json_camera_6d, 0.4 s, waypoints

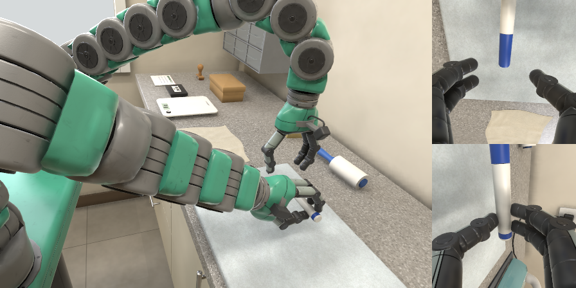R 185 132 569, 77 32 55, 53 -80 -28, 11, tips 0 -14 144, 12 14 146, -12 14 146. L 158 45 633, -7 86 51, -93 13 -34, 62, tips 0 40 146, 12 -39 147, -12 -39 147. Camera 487, 8 -85 -52
{"right": {"position": [0.185, 0.132, 0.569], "rotation": [-0.354, -0.510, 0.783, 0.531, -0.799, -0.280], "gripper": 0.011, "thumb": [0.000, -0.014, 0.144], "index": [0.012, 0.014, 0.146], "middle": [-0.012, 0.014, 0.146]}, "left": {"position": [0.158, 0.045, 0.633], "rotation": [0.358, 0.500, -0.788, -0.931, 0.128, -0.342], "gripper": 0.062, "thumb": [0.000, 0.040, 0.146], "index": [0.012, -0.039, 0.147], "middle": [-0.012, -0.039, 0.147]}}

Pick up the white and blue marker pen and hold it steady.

{"right": {"position": [0.185, 0.132, 0.569], "rotation": [-0.354, -0.512, 0.783, 0.532, -0.799, -0.281], "gripper": 0.000, "thumb": [0.000, 0.013, 0.129], "index": [0.012, -0.008, 0.136], "middle": [-0.012, -0.008, 0.136]}, "left": {"position": [0.161, 0.077, 0.635], "rotation": [0.358, 0.501, -0.788, -0.931, 0.127, -0.342], "gripper": 0.024, "thumb": [0.000, 0.019, 0.146], "index": [0.012, -0.019, 0.147], "middle": [-0.012, -0.019, 0.147]}}
